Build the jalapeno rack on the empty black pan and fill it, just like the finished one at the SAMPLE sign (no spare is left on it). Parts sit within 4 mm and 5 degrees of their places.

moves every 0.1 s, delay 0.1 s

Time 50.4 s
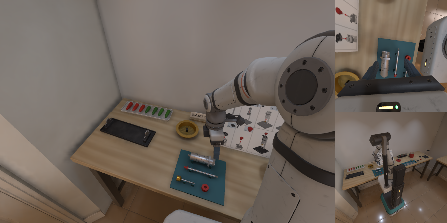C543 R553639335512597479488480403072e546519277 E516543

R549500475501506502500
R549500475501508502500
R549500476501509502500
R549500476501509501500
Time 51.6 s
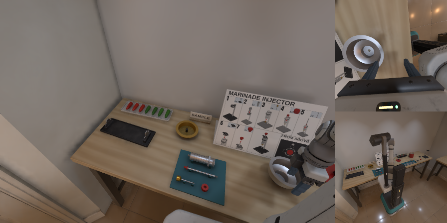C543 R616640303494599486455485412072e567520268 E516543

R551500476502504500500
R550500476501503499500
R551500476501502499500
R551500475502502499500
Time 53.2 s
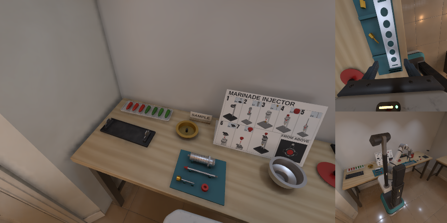C543 R701648261498600499461498408072e620551255 E516543

R521521490500495498500
R509513497500497499500
R503504499
hold
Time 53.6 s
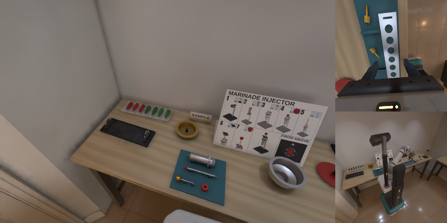C543 R709655257499600500467500406072e625557254 E516543

hold
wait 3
R499501500500500500491
R499503500
R500507500
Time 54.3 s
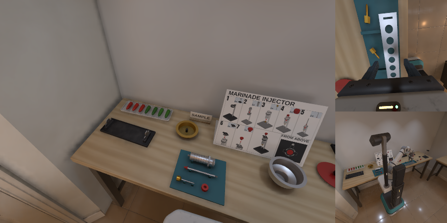C543 R709656257500600500467500406072e625557254 E516543

R500511500
R499513500500500499500
R499514500
R499516500
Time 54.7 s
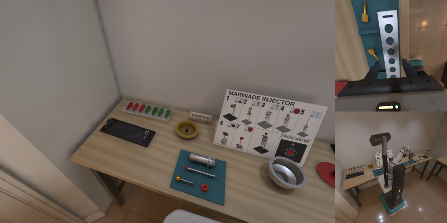C543 R709660257500600500467500406063e626559254 E516543

R500519500
R500520500
R500518500
R499514500
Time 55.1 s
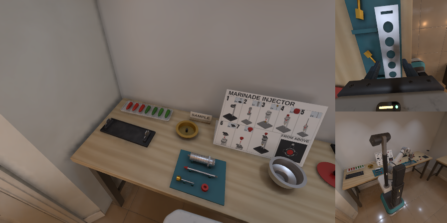C543 R709668257500600500467500406063e629562254 E516543

R500508500
R500503500
hold
hold
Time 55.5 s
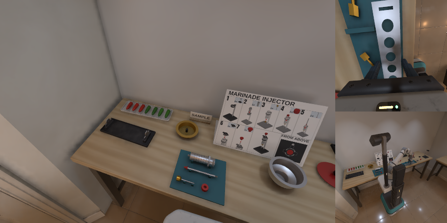C543 R709672257501600500467500406063e630563254 E516543

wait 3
R500500500501501500497
hold
R500500500500500500500
hold
R500500500500500500497
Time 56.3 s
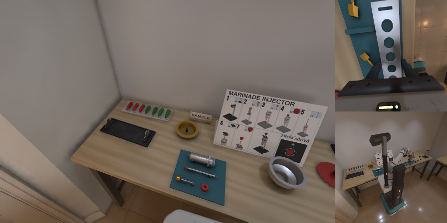C543 R709672257501600500466500406060e630563254 E516543

hold
R500500500500500500497
hold
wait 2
R500500500500500500490
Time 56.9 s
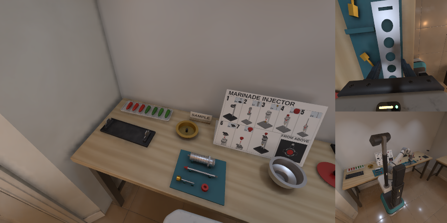C543 R709672257500600500466500406056e630563254 E516543

R500500500500500500490
R500500500500500500490
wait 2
R500493500
R499485500
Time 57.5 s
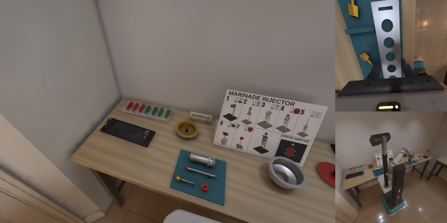C543 R709671257500600500466500406056e629563254 E516543

R492474504500502500500
R483467509500504500500
R472464514500507500500
R463464518500509500500
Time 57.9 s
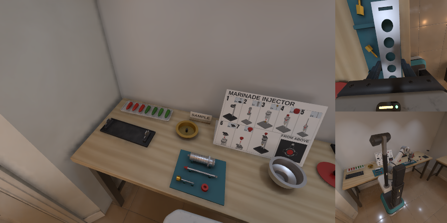C543 R702658260501600500461500408056e621552256 E516543

R459467520500509500500
R458470521500508500500
R457475522500507501500
R456479523500505501500
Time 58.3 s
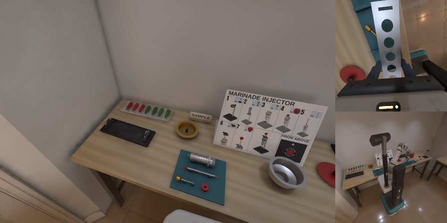C543 R684646269501600500450500414056e605537259 E516543

R454485524500503500500
R452490524501502500500
R451495524
R451498525
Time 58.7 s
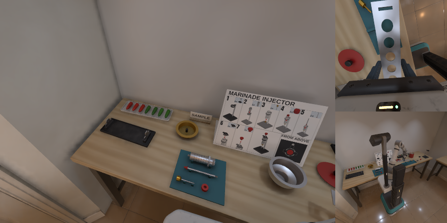C543 R663641279501600500447501415056e590527262 E516543

R450499526500499501500
R449499526
R450499525
R450500525500499500500
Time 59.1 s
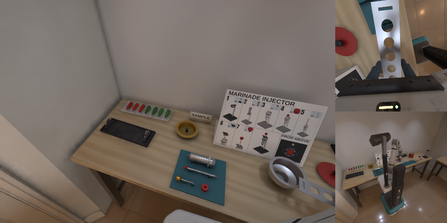C543 R642641290501600500447500415056e576522264 E516543

R450500526
R450499526500498501500
R450499525501498501500
R450499525501497501500
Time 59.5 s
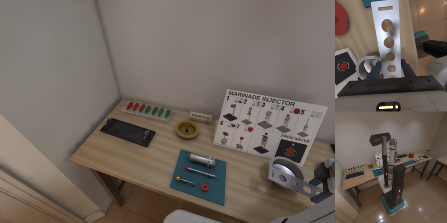C543 R620642301501600500449500414056e563518264 E516543

R450499526500496500500
R450499526500495500500
R450499526500493501500
R450499526501492501500
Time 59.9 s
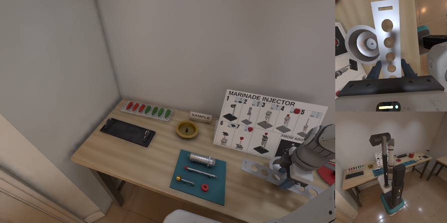C543 R598641312501600499456500410056e554517262 E516543

R450499526501492501500
R450499526500491501500
R450499527500491501500
R450499527500491501500
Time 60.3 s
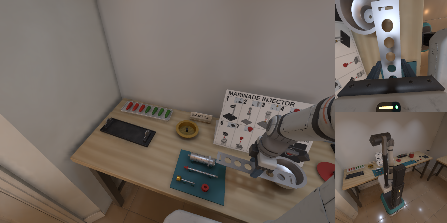C543 R577642322501600500467500406056e549517263 E516543

R450499526501491500500
R449499526501491500500
R449499527500491501500
R450499527500492501500
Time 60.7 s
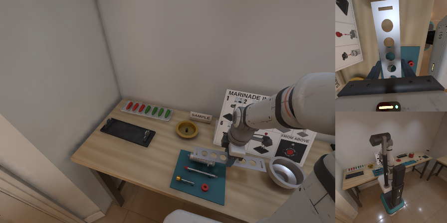C543 R555641333501600500480500402056e546517268 E516543

R450499527500493501500
R449499527500495501500
R449499527500496501500
R449499527
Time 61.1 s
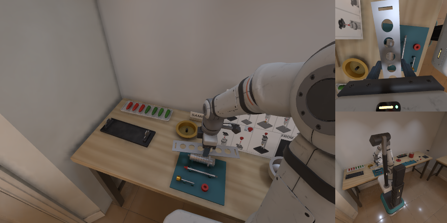C543 R533641344501600500488500401056e541519276 E516543

R449498527
R449498527501499500500
R449498527
R449498526
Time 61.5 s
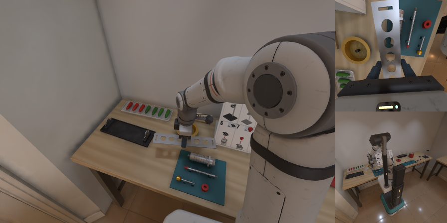C543 R511641355502600500489501401056e533523286 E516543

R449499527500501501500
R449499527
R450499527
R450498526
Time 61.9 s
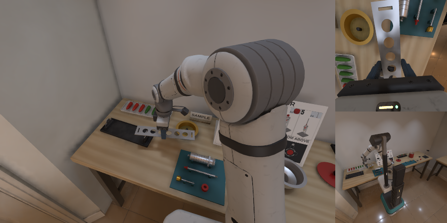C543 R490641366501600500488500401056e523529297 E516543

R450499526501501500500
R450501526501503500500
R450505525500505501500
R451508525500506501500
